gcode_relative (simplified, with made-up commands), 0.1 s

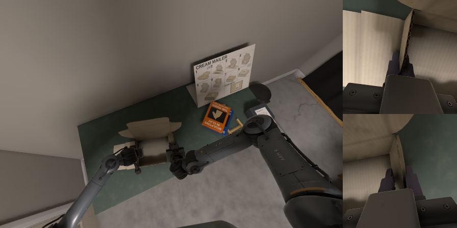R 352 -37 55, 65 3 -76, 2 -100 -2, 25. L 346 179 17, 22 0 -98, 4 -100 1, 7. Base. Head -8 68. Camera 217 -8 885, 37 -5 -93, -14 -99 0

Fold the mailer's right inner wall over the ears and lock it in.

T1 G91 G1 X-0.2 Y-1.1 Z-4.1 A-0.2 B0.0 C0.0 S22.7
T2 G91 G1 X0.0 Y0.0 Z0.0 A0.0 B0.0 C0.0 S0.4
